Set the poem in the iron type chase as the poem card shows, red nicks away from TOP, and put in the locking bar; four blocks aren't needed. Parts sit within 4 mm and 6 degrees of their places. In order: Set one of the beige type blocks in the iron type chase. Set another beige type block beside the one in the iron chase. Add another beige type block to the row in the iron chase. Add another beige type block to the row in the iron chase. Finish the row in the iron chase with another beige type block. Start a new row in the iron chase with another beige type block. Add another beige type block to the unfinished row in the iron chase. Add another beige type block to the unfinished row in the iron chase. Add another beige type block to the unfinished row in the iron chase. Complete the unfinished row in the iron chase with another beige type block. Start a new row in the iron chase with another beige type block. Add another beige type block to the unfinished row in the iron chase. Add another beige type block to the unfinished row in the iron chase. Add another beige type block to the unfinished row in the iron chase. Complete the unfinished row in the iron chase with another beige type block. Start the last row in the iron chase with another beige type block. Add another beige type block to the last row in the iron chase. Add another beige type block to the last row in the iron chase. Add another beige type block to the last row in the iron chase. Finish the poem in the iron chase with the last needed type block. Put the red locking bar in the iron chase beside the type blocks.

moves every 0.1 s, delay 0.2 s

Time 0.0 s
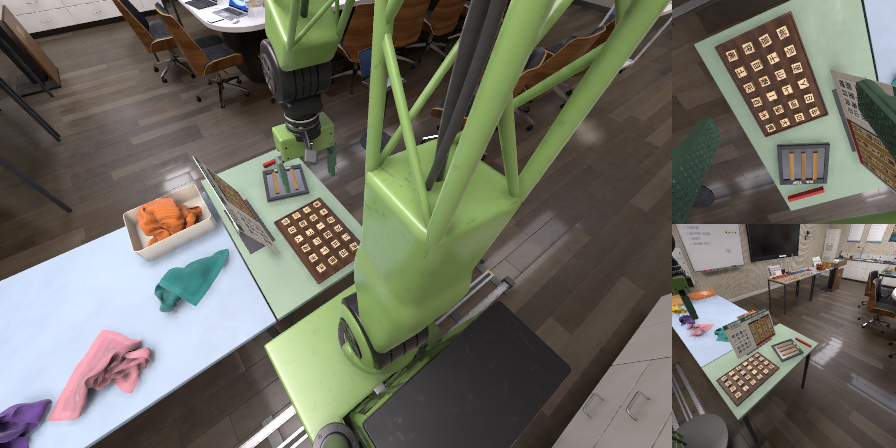C556 R483613358500600500411500454104e517460293

hold
B500498501
B500494504
B500487509
B500480514
B500473518
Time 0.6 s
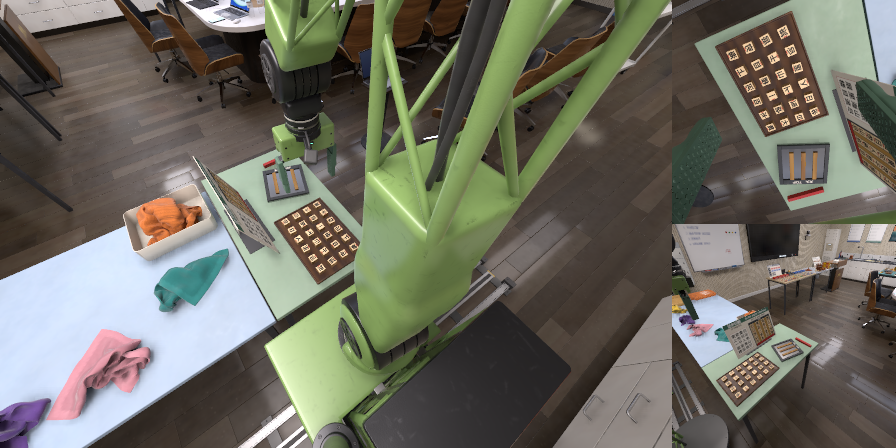C556 R483613358500600500411500454104e517460293

B499467522
B498460526
B498455529
B497450533
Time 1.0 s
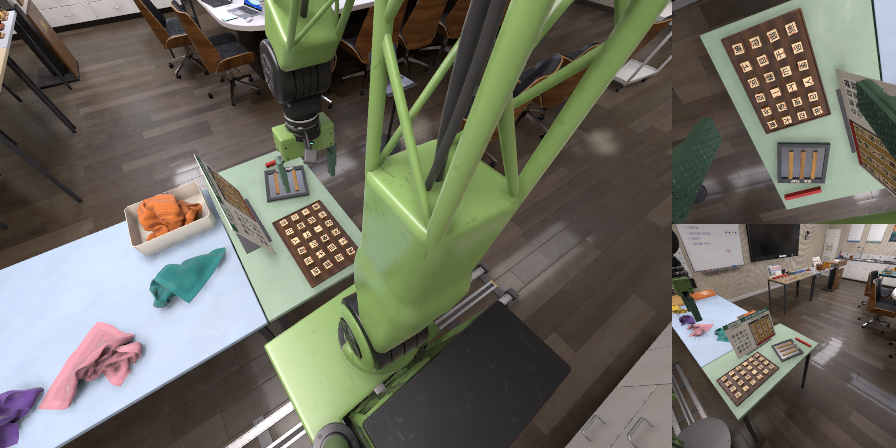C556 R483612358501600500411500454104e515460292

B495445536
B492440539
B490436541
B489433543
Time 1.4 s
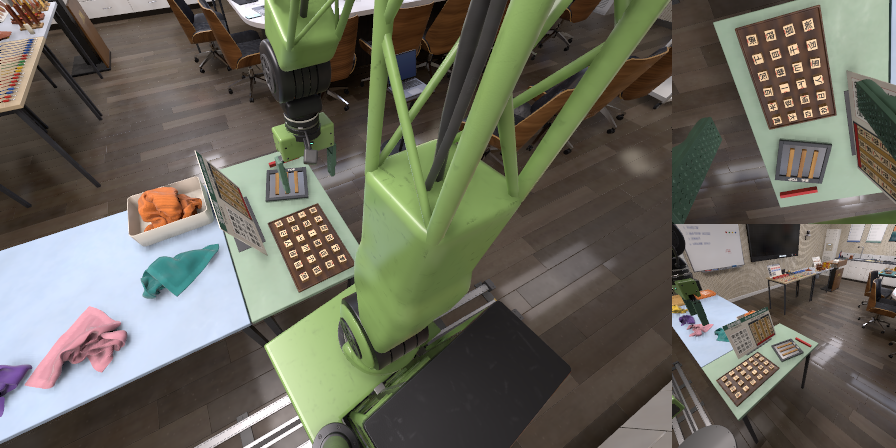C556 R483613358501600500411500454104e517460292

B486432545
B482430546
B480429546
B478429547
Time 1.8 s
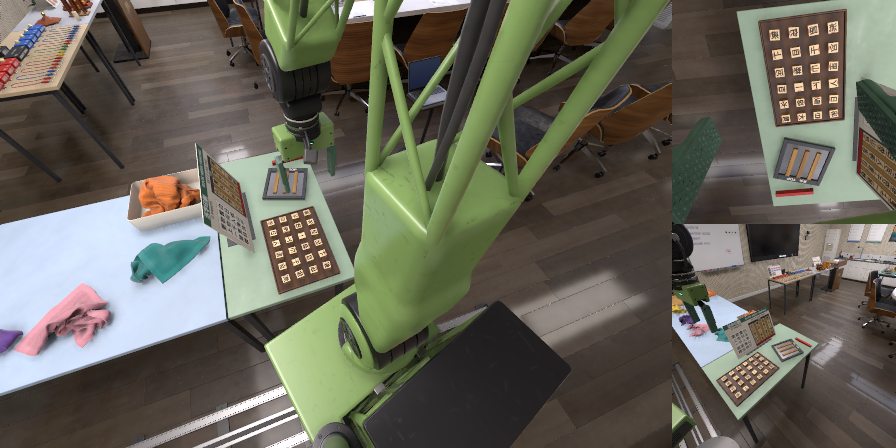C556 R483613358501600500411500454104e517460293

B475431547
B473433546
B472435545
B470439543
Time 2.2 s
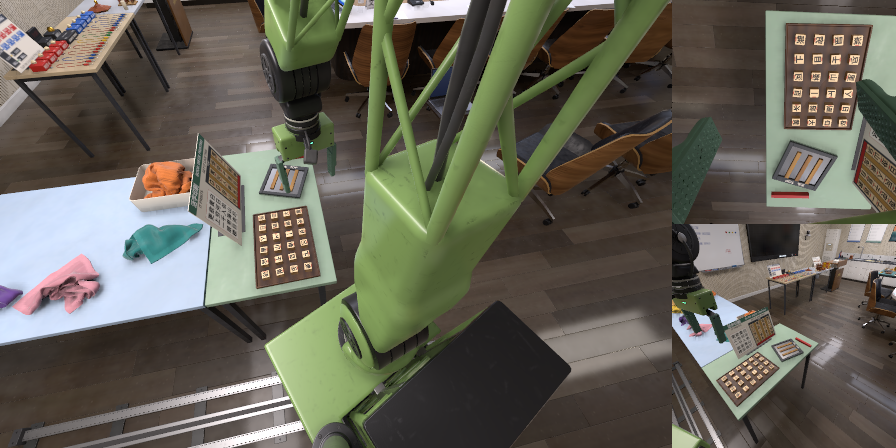C556 R483612358501600500411500454104e516460293

B469443542
B470447540
B471451537
B472457533
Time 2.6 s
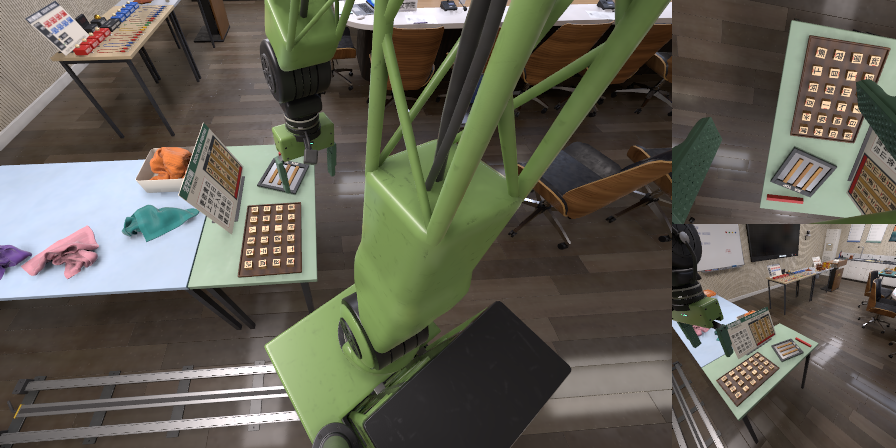C556 R483613358500600500411500454104e514460292

B474462530
B477467527
B479473523
B483478519
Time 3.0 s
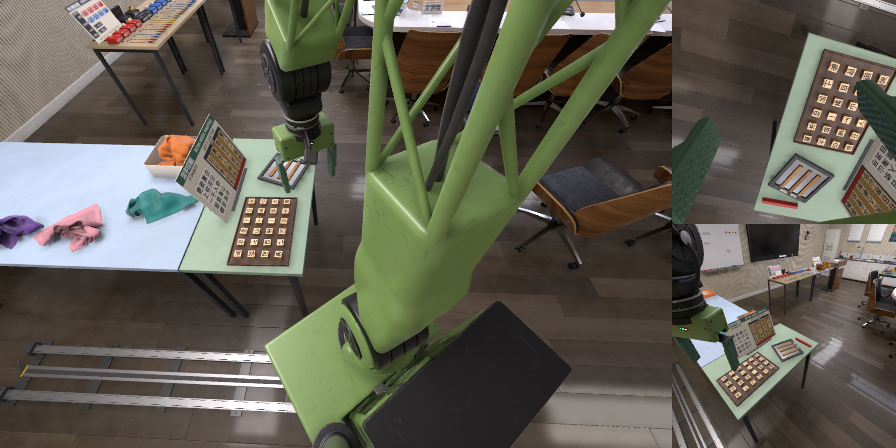C556 R483613358500600500411500454104e516460292

B487483514
B490489510
B494494506
hold
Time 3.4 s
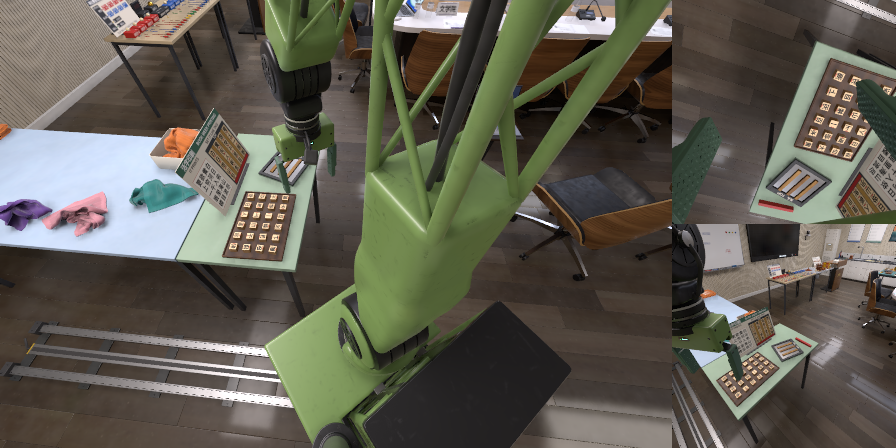C556 R483613358500600500411500454104e516460292

hold
hold
hold
hold
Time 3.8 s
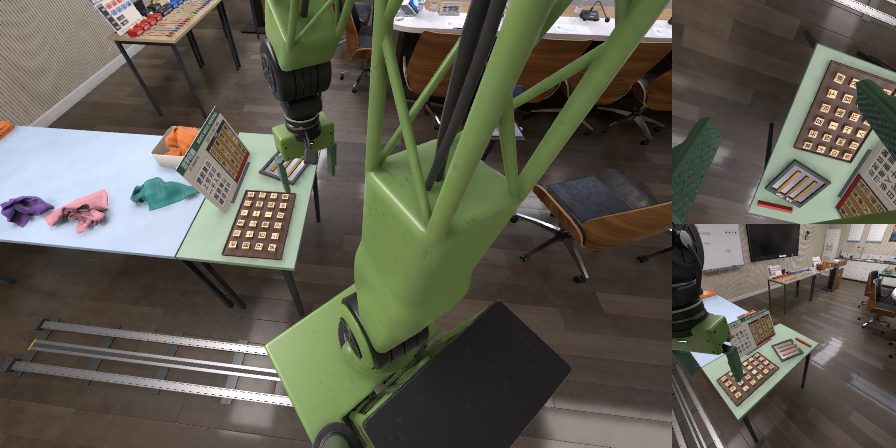C556 R483613358500600500411500454104e517460293

hold
hold
R500501500
R500504500e500504500
R500508500e500508499
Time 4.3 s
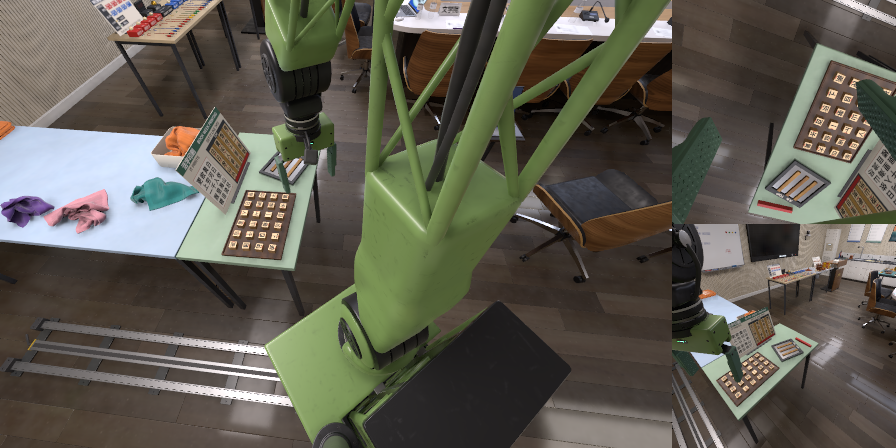C556 R483613358500600500411500454104e516460293

R500512500e501513499
R500516500e500517499
R500520500e500520500
R500524500e499521503
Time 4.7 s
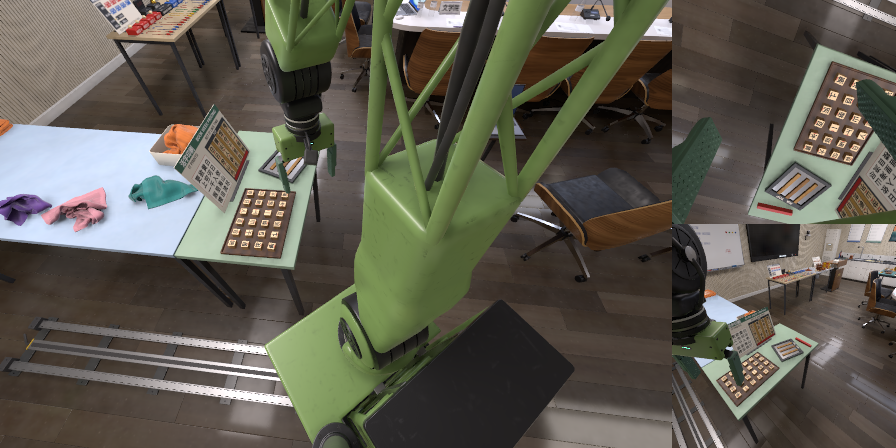C556 R483613358500600500411500454104e516459293

R500526500e497521505
R500524500e499521503
R500522500e500521501
R500521500e500521500
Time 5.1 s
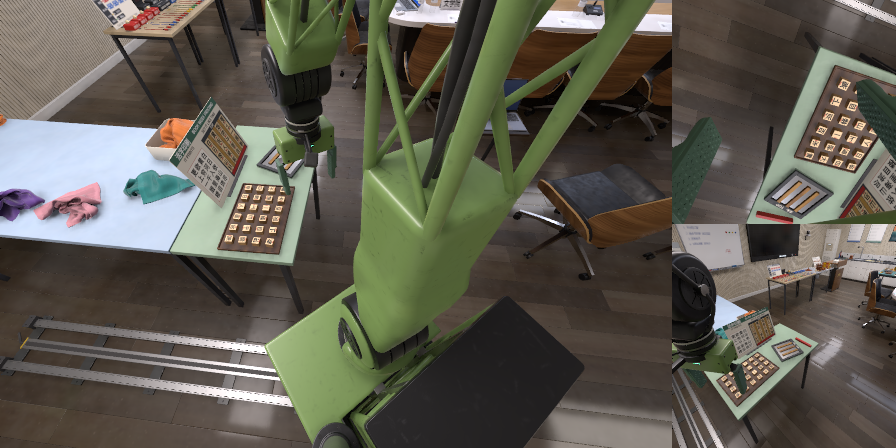C556 R483614358500600500411500454104e516460294

R500521501e500521500
R500520500e501521499
R500520499e500521499
R500520500e500521499
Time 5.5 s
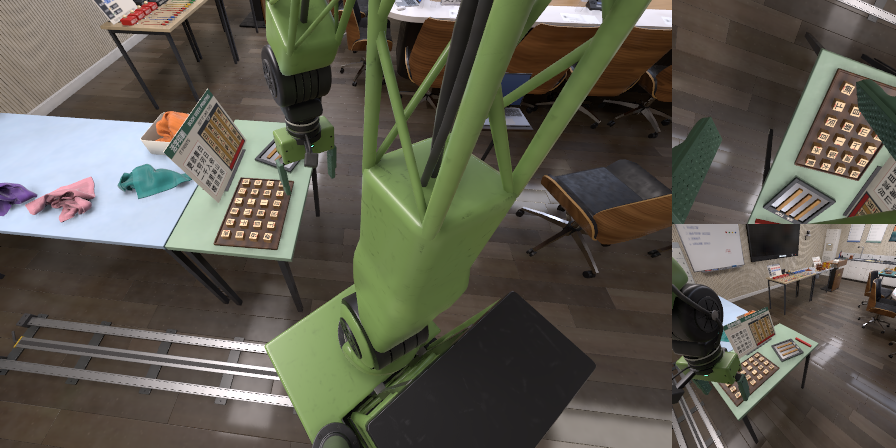C556 R483614358500600500411500454104e516460294

R500522500e500521501
R500521500e500521500
R500520500e501521499
R500520500e500521499
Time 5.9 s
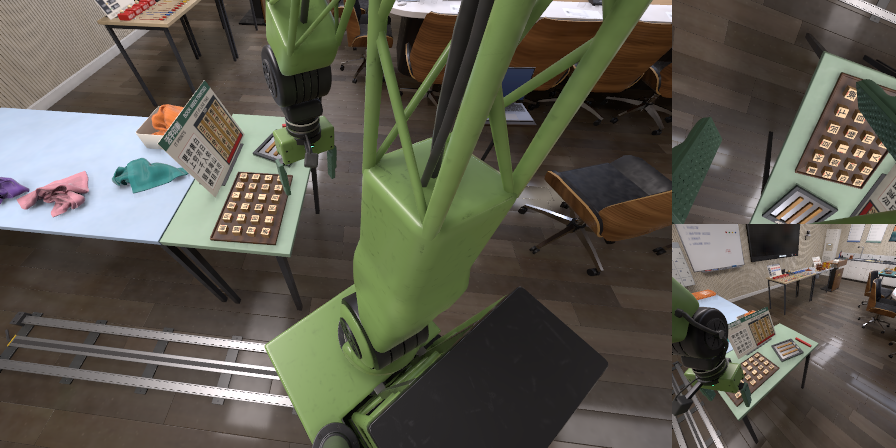C556 R483615358500600500411500454104e516460294

R500520500e500521500
R500520500e500520499
R500521500e500521500
R500522500e500521500
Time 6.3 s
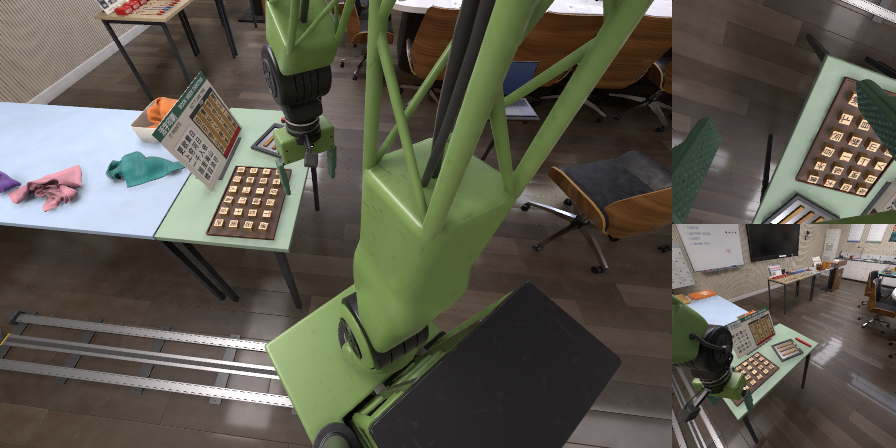C556 R483614358500600500411500454104e516460294

R500521500e500521500
R500520500e500521500
R500520500e500521499
R500521500e500521500
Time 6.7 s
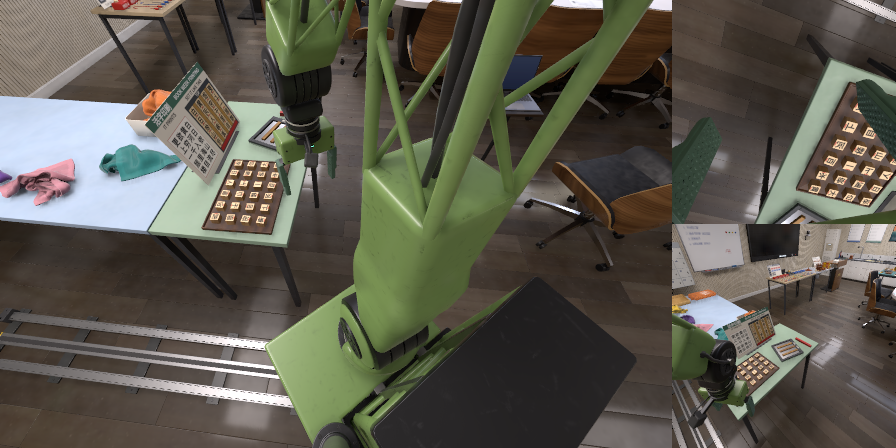C556 R483614358500600500411500454104e516460294

R500521500e500521500
R500521500e500521500
R500521500e500521500
R500520500e500521499
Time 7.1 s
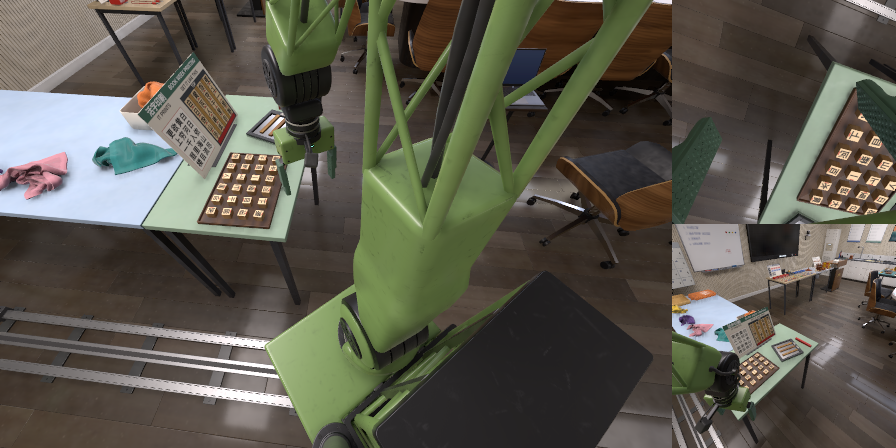C556 R483614358500600500411500454104e516459294

R500518500e502521497
R500514500e504520493
R500509500e503514495
R500505500e501506499
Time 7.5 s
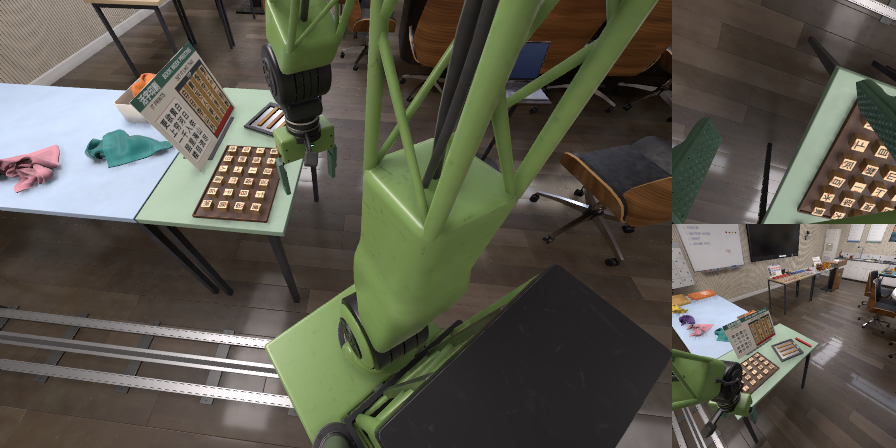C556 R483613358500600500411500454104e516460293

hold
hold
hold
R496500505500503500460
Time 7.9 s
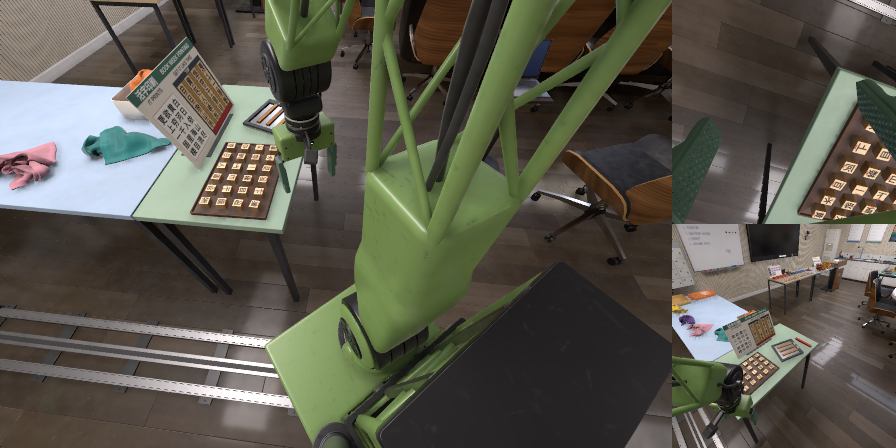C556 R483613358500600500411500454104e517460292

R491501511500505500460
R485506520500506500460
R480511527500506500460
R474515534500506500460
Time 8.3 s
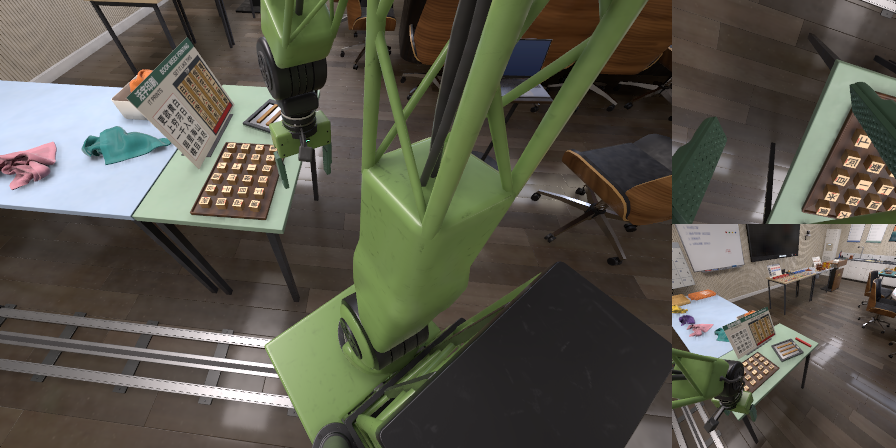C556 R480613362500600500409500459081e513460298

R472517537500506500470
R471518538500507500500
R471518538501507501500
R470517538501506501500
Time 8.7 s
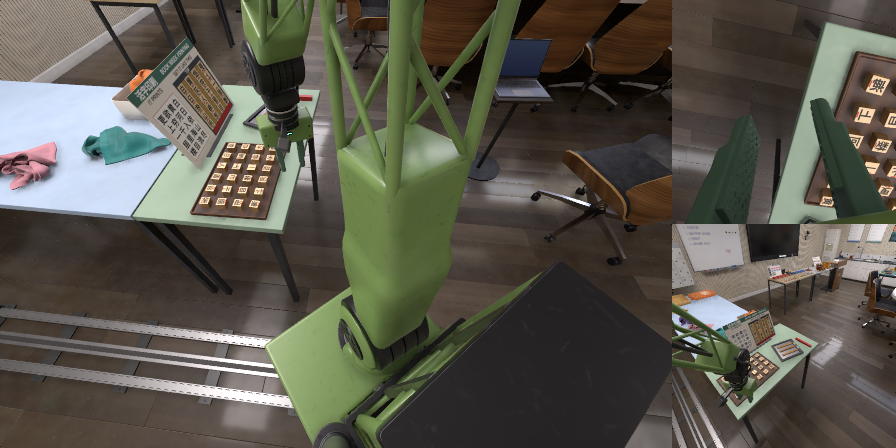C556 R469620377501600499405500468037e502464318

R471517538501506500500
R471519539500506500500
R471518538500506501500
R471519539501506501500
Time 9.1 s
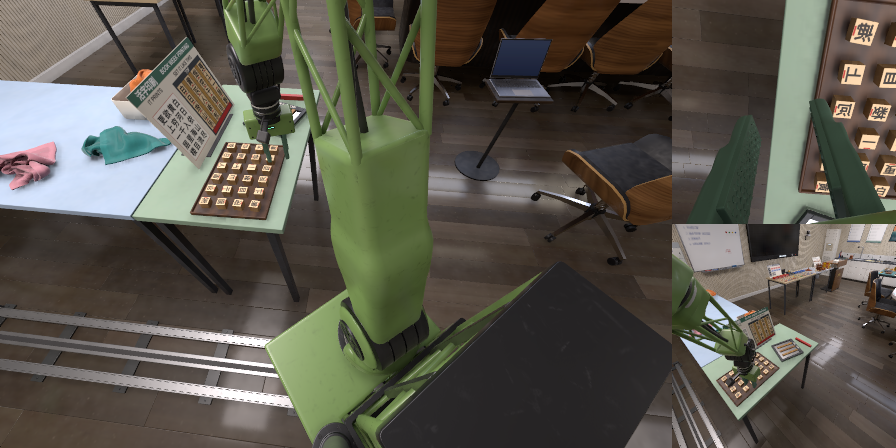C556 R456628394501600499403501477037e490471336

R471518538501506500500
R470519538501507500500
R470519538501507501500
R471519538501506501500
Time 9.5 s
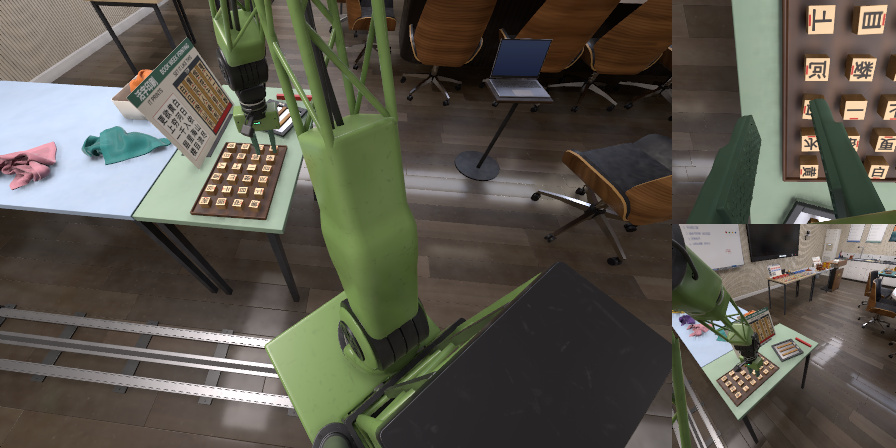C556 R444636410501600499401501486037e479479352

R472519538500506500500
R471520538500506500500
R471520539501506500500
R471520538501506501500
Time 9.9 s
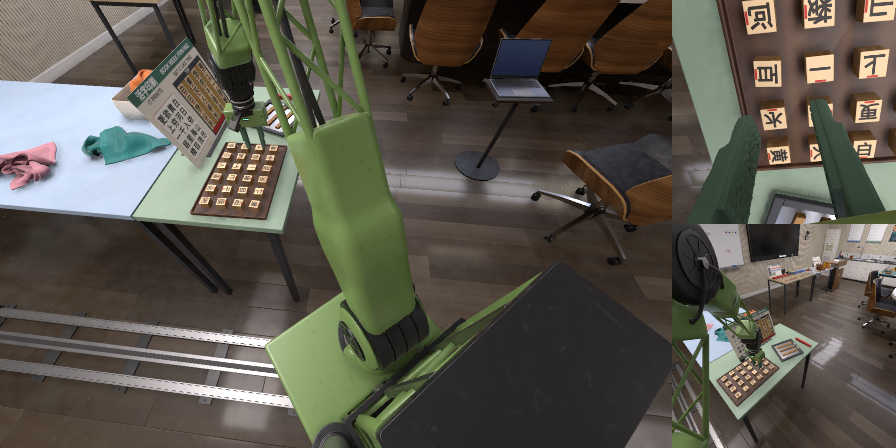C556 R431644427501600499400501496037e469490366

R471520537501506501500
R473520535501507500500
R476518531501507500500
R483514523500506500500
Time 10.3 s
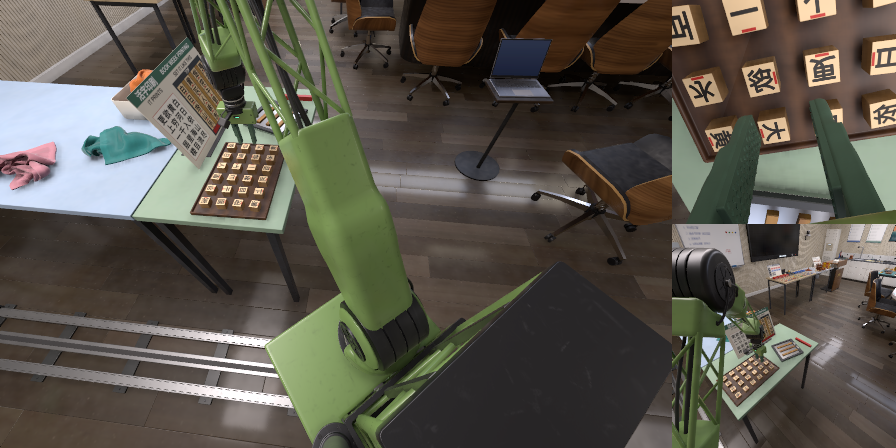C556 R418653444501600500400501507037e460502379

R489511515500505501500
R494506507501504501500
hold
hold
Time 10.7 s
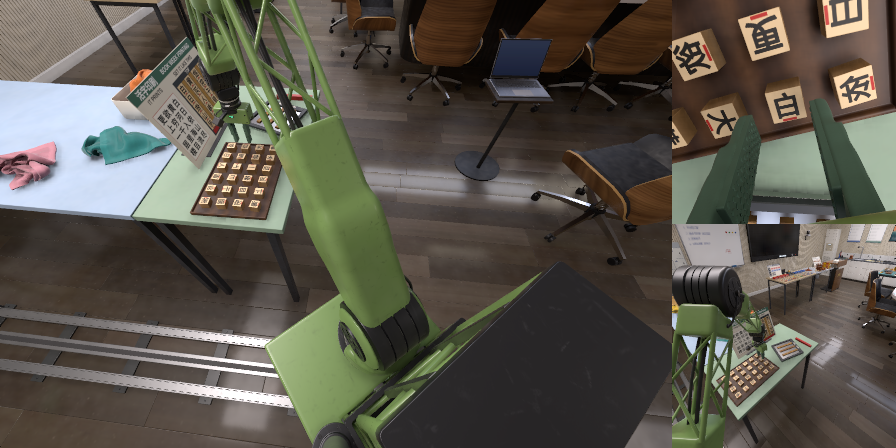C556 R414657450500600500401500513037e456508384

hold
R501510499500499500500
R501518499
R500520500
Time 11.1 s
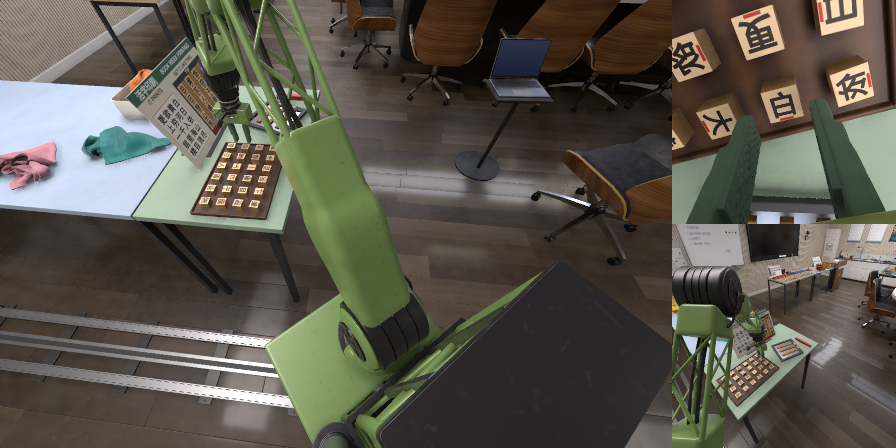C556 R414658450500600500401500513037e456509385

R500514500
R500510500
R500508500
hold
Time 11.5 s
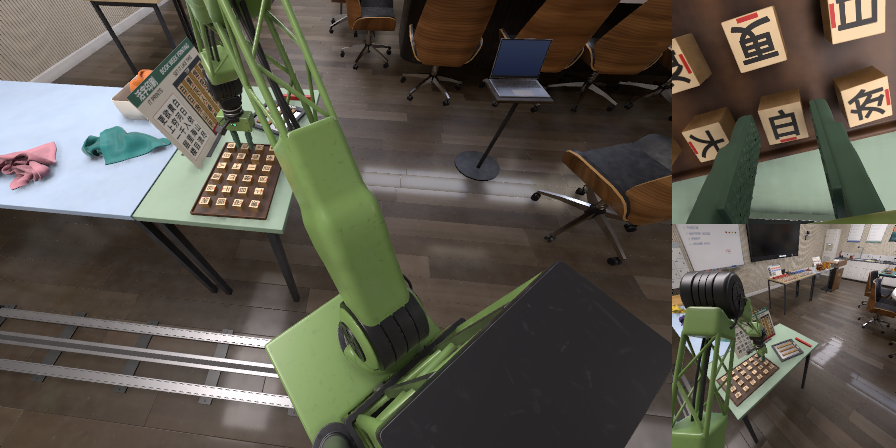C556 R414665450500600500401500512037e454512388

hold
hold
R500500500500500500483
hold
hold
